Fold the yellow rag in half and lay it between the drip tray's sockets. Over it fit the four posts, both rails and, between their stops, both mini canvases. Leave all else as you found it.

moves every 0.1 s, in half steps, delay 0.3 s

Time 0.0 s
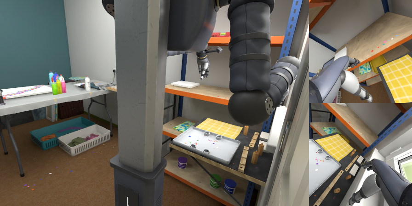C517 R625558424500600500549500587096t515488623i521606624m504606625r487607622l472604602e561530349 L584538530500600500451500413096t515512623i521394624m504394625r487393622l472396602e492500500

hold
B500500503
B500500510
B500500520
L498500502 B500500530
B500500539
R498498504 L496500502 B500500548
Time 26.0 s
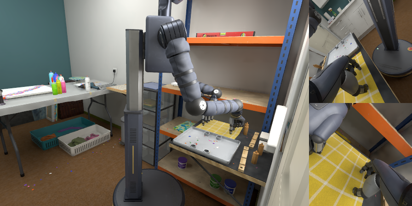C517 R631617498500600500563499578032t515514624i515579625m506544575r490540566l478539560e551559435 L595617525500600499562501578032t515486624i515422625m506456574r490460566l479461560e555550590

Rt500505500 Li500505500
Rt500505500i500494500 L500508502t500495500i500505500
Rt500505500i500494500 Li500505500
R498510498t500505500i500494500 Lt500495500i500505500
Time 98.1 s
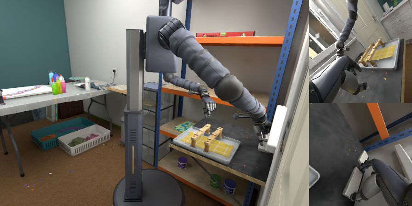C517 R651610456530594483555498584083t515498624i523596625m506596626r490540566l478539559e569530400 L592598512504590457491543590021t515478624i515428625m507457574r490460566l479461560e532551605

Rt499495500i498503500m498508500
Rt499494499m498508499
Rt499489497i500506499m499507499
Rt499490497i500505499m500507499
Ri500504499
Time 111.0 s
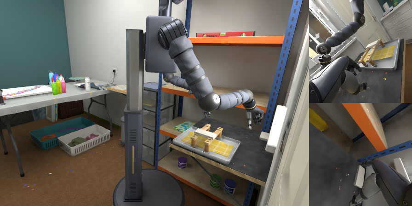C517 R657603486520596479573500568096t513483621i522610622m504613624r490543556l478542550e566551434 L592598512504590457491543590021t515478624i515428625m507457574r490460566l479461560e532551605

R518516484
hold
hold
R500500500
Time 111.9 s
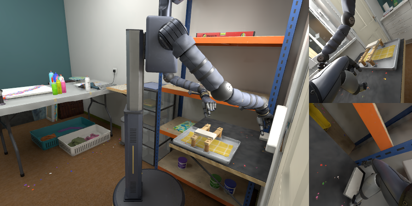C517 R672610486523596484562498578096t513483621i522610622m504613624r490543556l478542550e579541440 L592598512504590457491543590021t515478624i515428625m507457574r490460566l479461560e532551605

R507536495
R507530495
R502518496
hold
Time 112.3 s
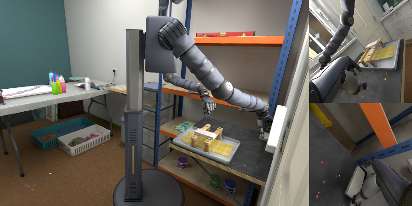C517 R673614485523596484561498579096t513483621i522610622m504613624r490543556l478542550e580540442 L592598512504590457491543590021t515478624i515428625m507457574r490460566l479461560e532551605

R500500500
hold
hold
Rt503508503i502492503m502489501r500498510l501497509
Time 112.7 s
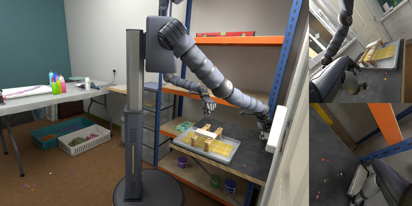C517 R674617485523596484561498579096t513483621i522610622m504613624r490543556l478542550e582539446 L592598512504590457491543590021t515478624i515428625m507457574r490460566l479461560e532551605

Rt502509503i502491503m502488501
hold
Rt501501500i501500500m501495500
Rt501502501i501499500m501500500
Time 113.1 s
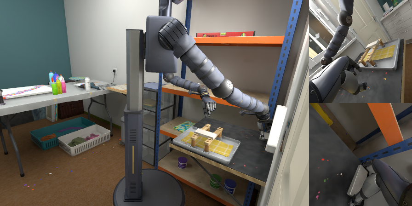C517 R674617485523596484561498579096t514486622i522607624m505607625r490541560l479540555e582539446 L592598512504590457491543590021t515478624i515428625m507457574r490460566l479461560e532551605

Rt501509503i500497501m500498500
Rt500516504i500494502m500495501r500500497l500500497
Rt500520505i500492503m500492501l501500497
hold
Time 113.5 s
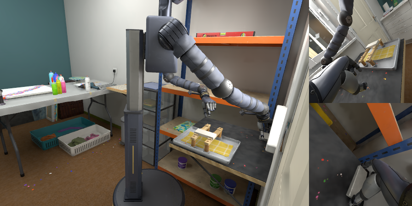C517 R674617485523596485561498579096t515485622i523604625m507602625r490541566l479539559e582539446 L592598512504590457491543590021t515478624i515428625m507457574r490460566l479461560e532551605

Rm500491500r500500497l501501498
R500498502l501501498
R495482505r500500497l500500498
R485466510r500501497l500500498
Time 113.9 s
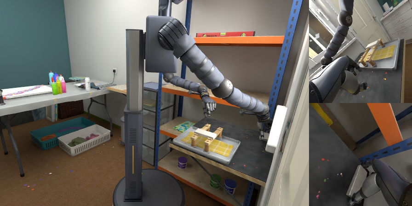C517 R673617485523596484561498579096t515487623i523604625m507602625r490541563l479539557e582539446 L592598512504590457491543590021t515478624i515428625m507457574r490460566l479461560e532551605

R459458521500506500500
R435460524500514502500t500517504r500501497l500501498
R430464512500524500500
R436466492502532500500
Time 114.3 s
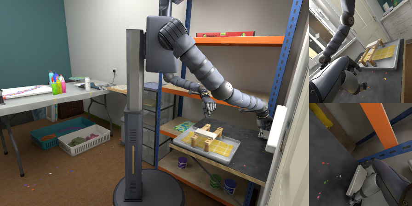C517 R671612486523596484561499579096t515488623i524604625m507602625r490541559l479540554e580541442 L592598512504590457491543590021t515478624i515428625m507457574r490460566l479461560e532551605

R442466483502536500500r500501498l500501499
R444466481500536500500
R442468479500536500500
R440468481500538500500
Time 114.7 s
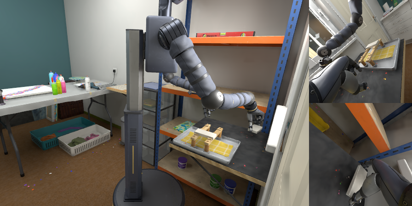C517 R656605487519596480575498566096t515488623i524604625m507602625r490542557l478541552e568549433 L592598512504590457491544590021t515478624i515428625m507457574r490460566l479461560e532551605

R440470483500538500500
R440472483500536502500
R439476485498536502500
R437480484498536502500
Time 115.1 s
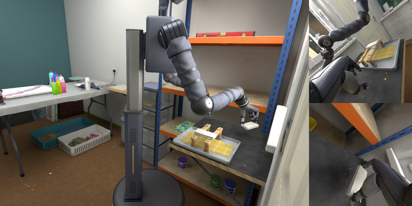C517 R643598482514596476591498542096t515488623i524604625m507602625r490542556l478541551e556556430 L592598512504590457491543590021t515478624i515428625m507457574r490460566l479461560e532551605

R435484484500536502500
R435486486500536502500
R435488486500536502500e460512515
R435490488500536502500e469506502
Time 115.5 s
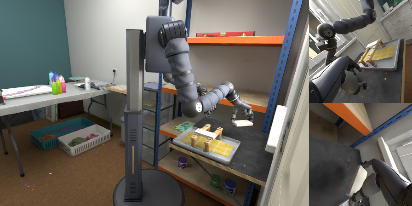C517 R630593477506596473599498516096t515488623i524604625m507602625r490542556l478541551e545560432 L592598512504590457491543590021t515478624i515428625m507457574r490460566l479461560e532551605

R433494488498536502500e476504495
R433498488498534502500e471506505
R433500488500534502500e460508513
R431500490500536502500e455508521
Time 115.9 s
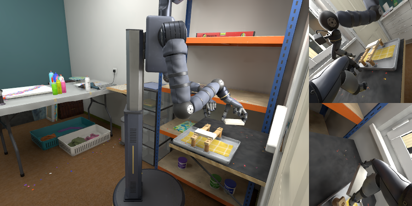C517 R615590474499596473599498489096t515488623i524604625m507602625r490542556l478541551e536563434 L592598512504590457491543590021t515478624i515428625m507457574r490460566l479461560e532551605

R431500490500536500500e455508521
R431502488500536502500e446506528
R435510488500534502500e442504529
R441520489498532502500
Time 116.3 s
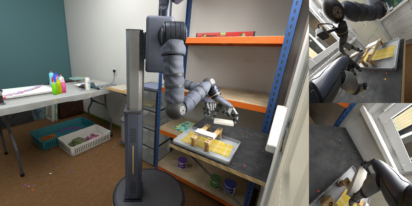C517 R600589471492596474593498463096t515488623i524604625m507602625r490542556l478541551e528564436 L592598512504590457491543590021t515478624i515428625m507457574r490460566l479461560e532551604

R461532491498520500500
R482536496500508500500
R496524500500502502500
R500510500
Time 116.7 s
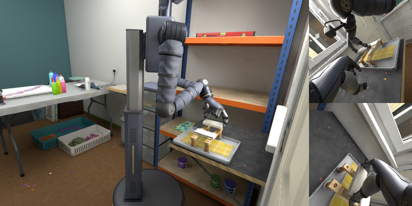C517 R587592468485596477581498441096t515488623i524604625m507602625r490542556l478541551e516565441 L592598512504590457491543590021t515478624i515428625m507457574r490460566l479461560e532551605

hold
R500500500500500500500
hold
Rt499517504i499492502m500491501r500501500l500500499
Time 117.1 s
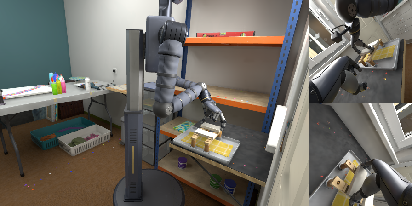C517 R585597468484596477580499440096t515488623i524604625m507602625r490542556l478541551e513565441 L592598512504590457491543590021t515478624i515428625m507457574r490460566l479461560e532551605

hold
hold
R500504500500502500500
R500508500
R500510500500502502500
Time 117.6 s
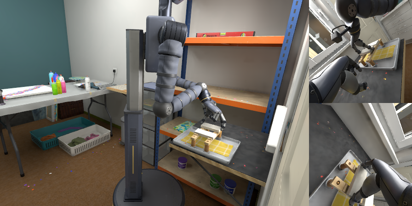C517 R585597467484596477580499440096t514488623i523603625m507602625r490543556l478542551e513565441 L592598512504590457491543590021t515478624i515428625m507457574r490460566l479461560e532551605

R500512500
hold
hold
hold
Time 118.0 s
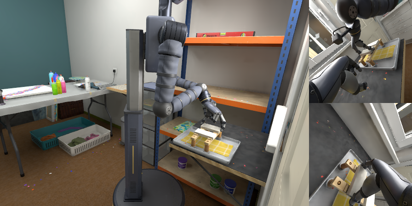C517 R585598468484596477579499439096t514488623i523603625m507602625r490543556l478541551e513565441 L592598512504590457491543590021t515478624i515428625m507457574r490460566l479461560e532551605

Rt498491496i501505498m500507499
Rt498486494
Rt498485493i501506498m501507499
Rt500493497i500506498m500506499
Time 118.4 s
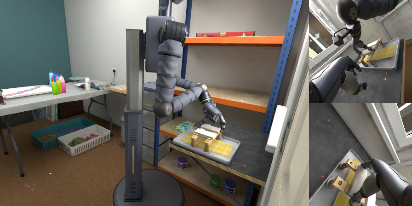C517 R585599468483596477579499439096t514487623i523603625m507602625r490543556l478541551e513565441 L592598512504590457491543590021t515478624i515428625m507457574r490460566l479461560e532551605

Rt500503501i499503499m498504500
Rt501507503i498502499
Rt500507503i498500500m498502500
Rm499501500
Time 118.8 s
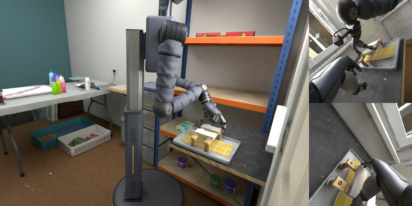C517 R585599468483596477579499439096t512475618i524611622m507610624r490543556l478541551e513565441 L592598512504590457491543590021t515478624i515428625m507457574r490460566l479461560e532551605

Rm499501500
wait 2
R500484500
R500466498
R499448488
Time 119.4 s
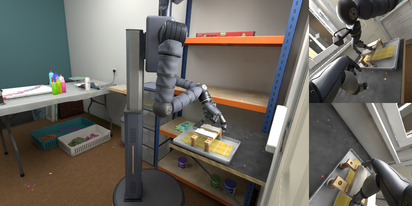C517 R585599468483596477579499439096t512483621i522611622m504613624r490543556l478541551e513565441 L592598512504590457491543590021t515478624i515428625m507457574r490460566l479461560e532551605

R499436472e512500481
R499434456
R498440449e505498476
R497454457e495498491
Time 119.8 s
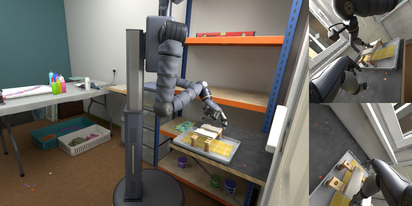C517 R585593467483596478579499439096t512483621i522611622m504613624r490543556l478541551e514565441 L592598512504590457491543590021t515478624i515428625m507457574r490460566l479461560e532551605

R498470469e492500503
R500484486e493500505
hold
hold
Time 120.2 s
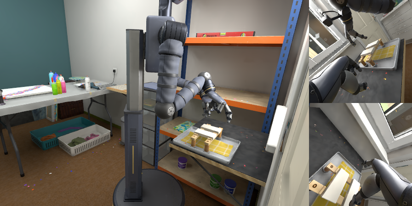C517 R585580457483596478579499439096t512483621i522611622m504613624r490543556l478541551e515564437 L592598512504590457491543590021t515478624i515428625m507457574r490460566l479461560e532551605

hold
hold
R500500500
hold
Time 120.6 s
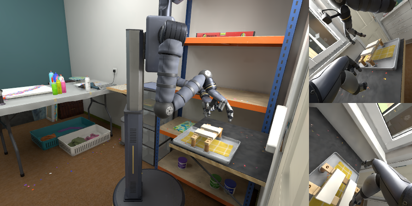C517 R585578455483596477579499439096t512483621i522611622m504613624r490543556l478541551e514564438 L592598512504590457491543590021t515478624i515428625m507457574r490460566l479461560e532551604

hold
hold
hold
hold
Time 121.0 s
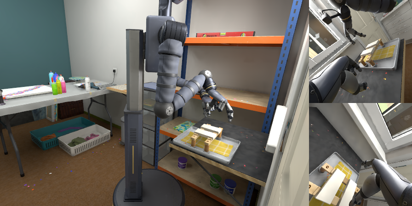C517 R585578455483596477579499439096t512483621i522611622m504613624r490543556l478541551e514564438 L592598512504590457491543590021t515478624i515428625m507457574r490460566l479461560e532551604

hold
hold
hold
hold
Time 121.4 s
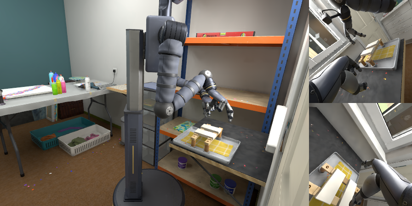C517 R585578455483596477579499439096t512483621i522611622m504613624r490543556l478541551e514564438 L592598512504590457491543590021t515478624i515428625m507457574r490460566l479461560e532551604

done
